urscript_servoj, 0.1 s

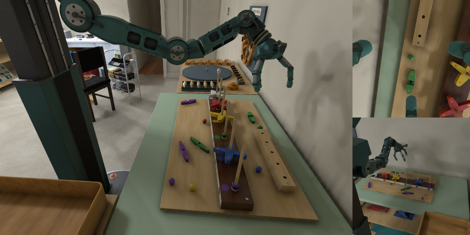R joints -10 62 55 -34 -74 -160, 736 5 215, 14 -30 -94, -93 29 -23, 114, tips 0 -67 153, 55 32 153, -56 33 153. Torso joints 618. Base. Camera 476 -694 476, -10 85 -51, 99 11 -1
servoj([-0.1693, 1.0889, 0.9659, -0.5885, -1.2833, -2.7977])
rq_move(59)
set_thumb([0.000, -0.067, 0.153])
set_index([0.055, 0.032, 0.153])
set_middle([-0.056, 0.033, 0.153])
set_torso([0.618])
set_base([0.000, 0.000, 0.0000])

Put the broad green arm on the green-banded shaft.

servoj([-0.1759, 1.0377, 1.0437, -0.5695, -1.3091, -2.8200])
rq_move(86)
set_thumb([0.000, -0.061, 0.153])
set_index([0.045, 0.026, 0.153])
set_middle([-0.047, 0.028, 0.153])
set_base([0.000, 0.000, -0.0001])
